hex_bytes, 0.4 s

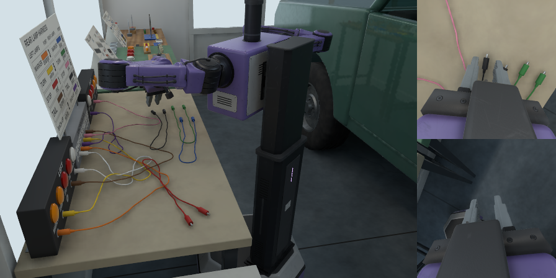R 146 508 1840, -33 91 27, 64 0 77, 30. L -246 565 1442, -27 86 42, 85 1 53, 30. Base. Camera 626, 0 46 89, 100 0 0

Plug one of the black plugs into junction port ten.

800800800800800800AE17FB7FF8077ED7ED816AE1800800800
